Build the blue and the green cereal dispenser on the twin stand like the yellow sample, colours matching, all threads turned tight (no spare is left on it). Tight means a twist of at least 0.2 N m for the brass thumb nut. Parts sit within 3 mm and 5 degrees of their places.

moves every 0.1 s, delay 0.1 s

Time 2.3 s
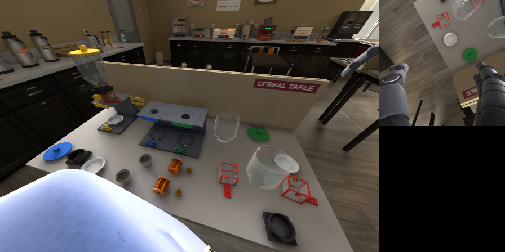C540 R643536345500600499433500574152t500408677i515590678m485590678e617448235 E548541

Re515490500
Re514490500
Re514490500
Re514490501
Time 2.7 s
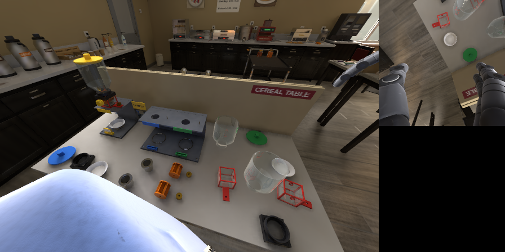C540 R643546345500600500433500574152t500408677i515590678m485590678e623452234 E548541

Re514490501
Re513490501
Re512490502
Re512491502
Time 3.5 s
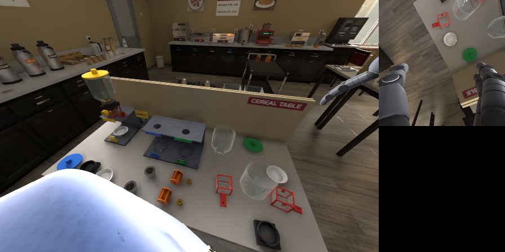C540 R643563345500600500433500574152t500408677i515590678m485590678e632459235 E548541

Re506496502
Re506497502
hold
R499498500e504499502
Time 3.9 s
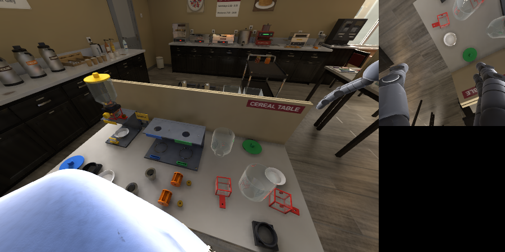C540 R642567345500600500433500574152t500408677i515590678m485590678e633461235 E548541

Re503499502
hold
hold
hold
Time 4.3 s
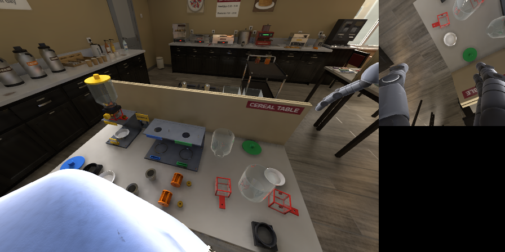C540 R643568345500600500433500574152t500408677i515590678m485590678e634462235 E548541

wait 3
R498499500e503500503
Re505499503
Re505498503
Re505498503
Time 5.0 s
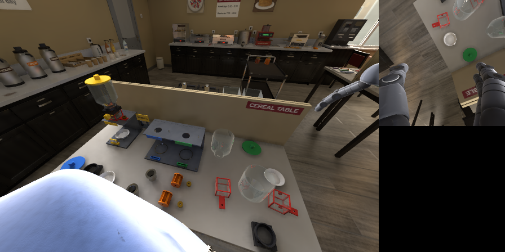C540 R643570345500600500433500574152t500408677i515590678m485590678e634462235 E548541

Re506497503
Re507496503
Re507495504
Re507494504
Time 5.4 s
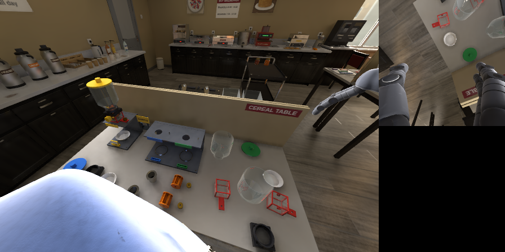C540 R642575345500600500433500574152t500408677i515590678m485590678e637464236 E548541

Re508494504
Re508493504
R498499500e509492505
Re509492505
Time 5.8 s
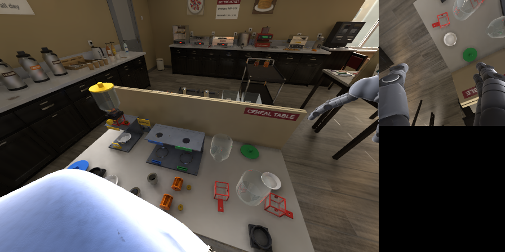C540 R642581345500600500433500574152t500408677i515590678m485590678e639468236 E548541

Re509492505
Re509492505
Re509492505
Re508492506
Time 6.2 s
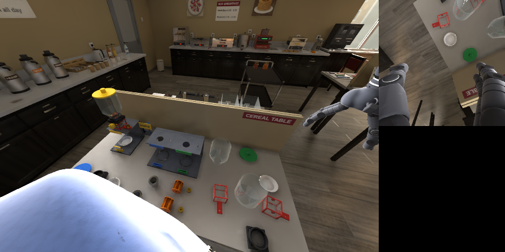C540 R642590345500600500433500574152t500408677i515590678m485590678e642472238 E548541

R498499500e508492506
Re508492506
Re508493505
Re508493505
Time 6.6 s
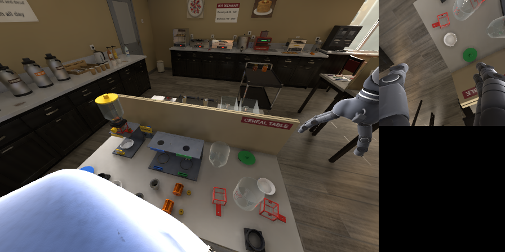C540 R642600345500600499433500574152t500408677i515590678m485590678e645477240 E548541

Re508493506
Re507492506
Re507493506
Re507493506
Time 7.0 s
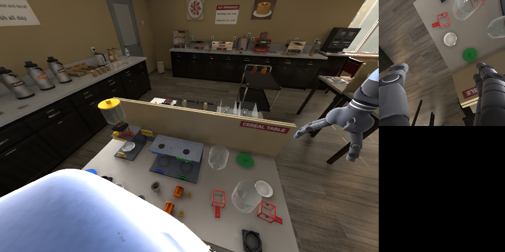C540 R642608345500600500433500574152t500408677i515590678m485590678e647481242 E548541

Re507493506
Re506493506
Re506494506
Re506494506
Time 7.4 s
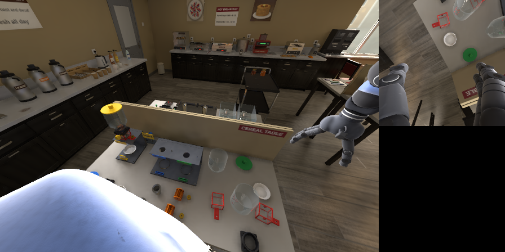C540 R642619345500600499433500574152t500408677i515590678m485590678e650487244 E548541

R498497501e506493506
Re505493506
Re504495505
Re504497504
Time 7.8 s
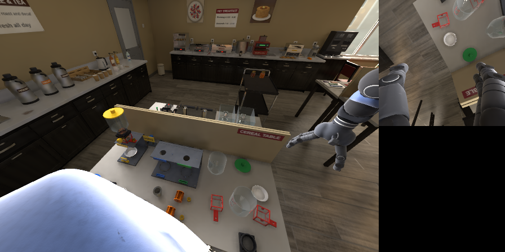C540 R642627345499600500433500574152t500408677i515590678m485590678e651491246 E548541

R499498499e504498503
Re503499503
Re502500503
Re502500503
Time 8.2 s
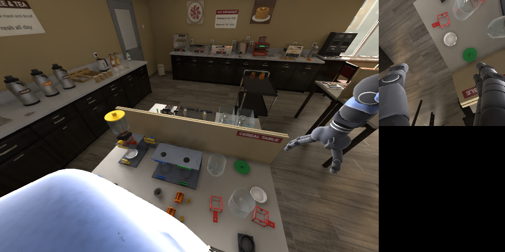C540 R642631345500600500433500574152t500408677i515590678m485590678e652494247 E548541

hold
hold
hold
hold
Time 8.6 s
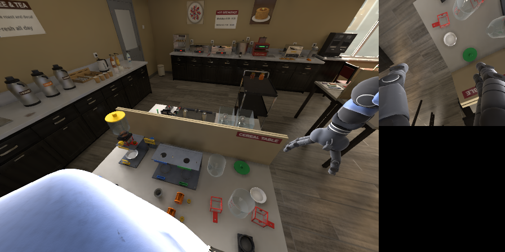C540 R642633345500600500433500574152t500408677i515590678m485590678e653495247 E548541

hold
B498504503
B494511508
B490519514
B487527521
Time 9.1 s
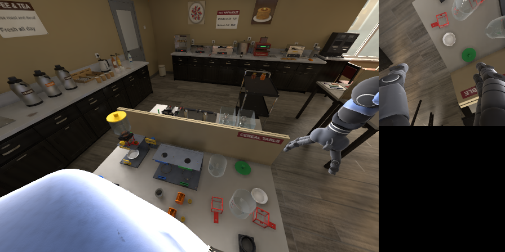C540 R641633345499600500433499574152t500408677i515590678m485590678e651495248 E548541

B483534526
B479541531
B475547536
B472552540
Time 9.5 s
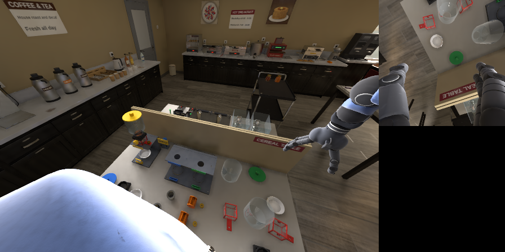C540 R641632345499600500433500574152t500408677i515590678m485590678e648495251 E548541

B470556543
B469559546
B467561548
B466563549
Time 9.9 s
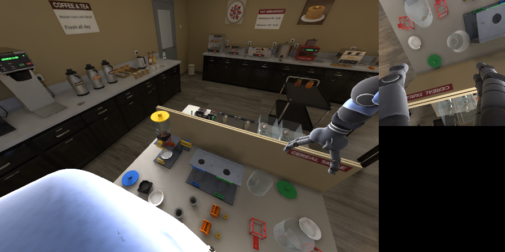C540 R641632345500600500433500574152t500408677i515590678m485590678e652495248 E548541

B466563549
B466562548
B468560547
B470557545
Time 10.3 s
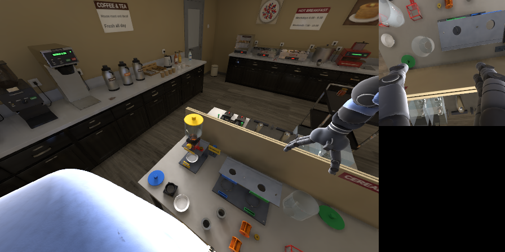C540 R642632344500600499433500574152t500408677i515590678m485590678e653494246 E548541

B472553541
B474549537
B477543533
B481536528
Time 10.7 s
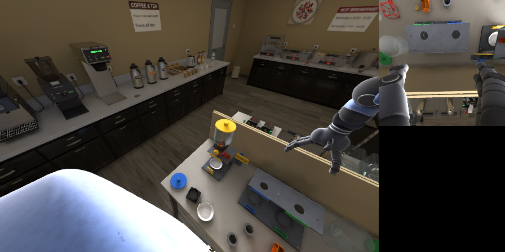C540 R643632344500600499433500574152t500408677i515590678m485590678e653495246 E548541

B485530523
B489522516
B493514510
hold
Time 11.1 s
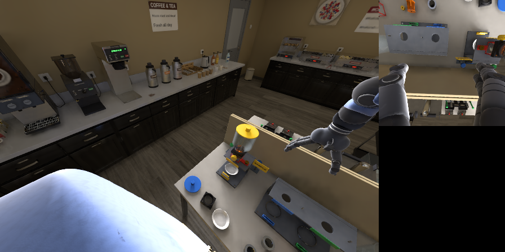C540 R643632344500600499433500574152t500408677i515590678m485590678e653495247 E548541

hold
hold
hold
hold
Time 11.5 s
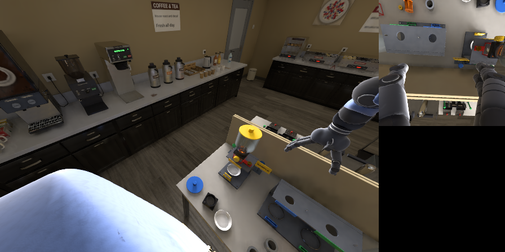C540 R643633345500600500433500574152t500408677i515590678m485590678e653495247 E548541

hold
hold
hold
hold
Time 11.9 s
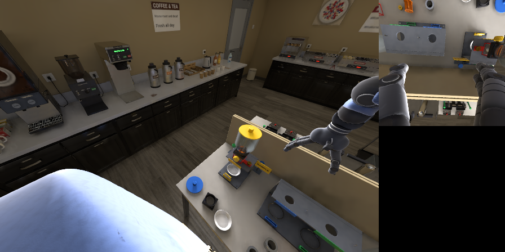C540 R642632345500600500433500574152t500408677i515590678m485590678e653495247 E548541

hold
hold
E493502
E472507
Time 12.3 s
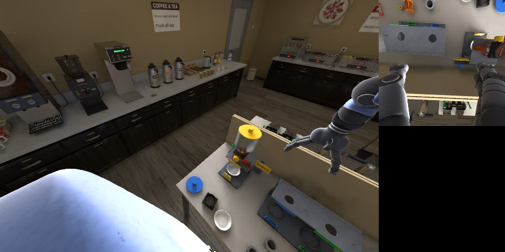C540 R642632345500600500433500574152t500408677i515590678m485590678e652495247 E548541

E440515
E406523
E378530
E361534
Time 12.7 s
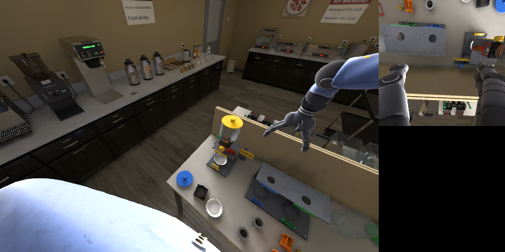C544 R608631379500600500416500554152t500408677i515590678m485590678e644494288 E532544

E356535
E363534
E384529
E415521
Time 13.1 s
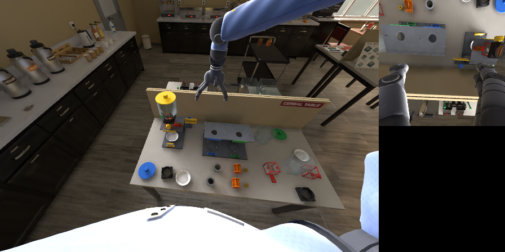C551 R520629416500600500400500504152t500408677i515590678m485590678e597492355 E502552

hold
hold
hold
hold
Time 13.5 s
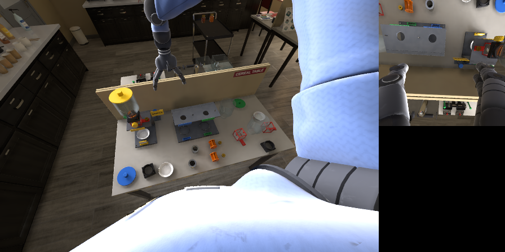C555 R467628416500600500403500475152t500408677i515590678m485590678e558491379 E486556

hold
hold
hold
R503504492t500506500i500494500m500494500e508513506
R508512485t500512500i500488500m500488500e517523510
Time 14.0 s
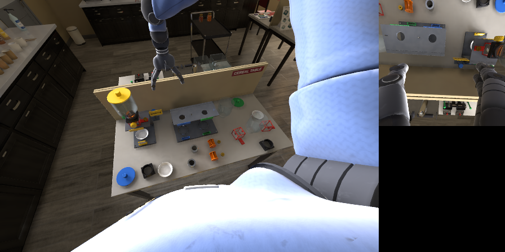C555 R466628415500600500403500474152t500408677i515590678m485590678e557491380 E485556

R514523478t500511500i500489500m500489500e519525510
R517530474t500510499i500490499m500490499
R518535471500499500500t500507499i500489499m500489499
R518536470t500506500i500489500m500489500
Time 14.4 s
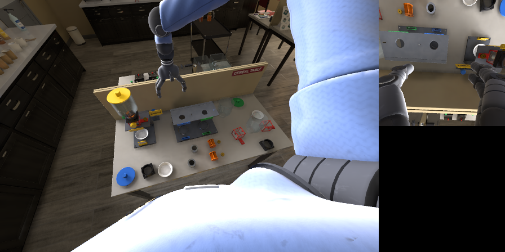C555 R472639406500600500403500474130t500423677i515575678m485575678e564499383 E485556

R518537470500498500500t500506500i500488500m500488500e512522507
R518537470t500507500i500487500m500487500e510521506
R518537470500498500500t500508500i500488500m500488500e512526507
R519536470500498500500t500508500i500489500m500489500e520540509
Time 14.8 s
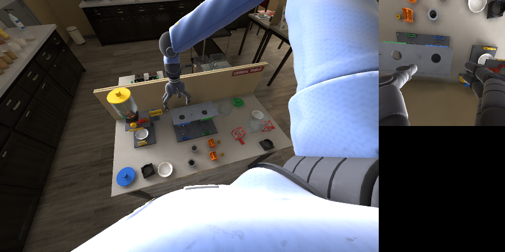C555 R481657392500600500404500471104t500432677i515558678m485558678e571510387 E485556

R520536470500498500500t500508500i500495500m500495500e522543509
R520536469t500509500i500496500m500496500e523546507
R520536469500498500500t500509500e523547506
R520536468t500501500i500497500m500497500e519542504
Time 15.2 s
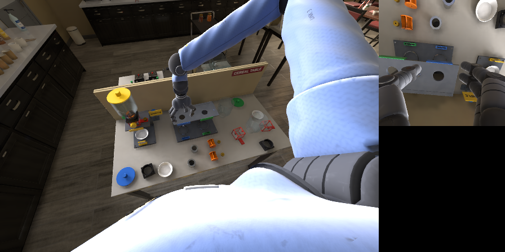C555 R489671381500600500405500470090t500441677i515553678m485553678e577523389 E485556

R518535469500498500500t500509500i500489500m500489500e512533502
R519536469t500503500i500499500m500499500e510529501
R519535469500498500500t500501500
R520535470t500500499i500505500m500505500
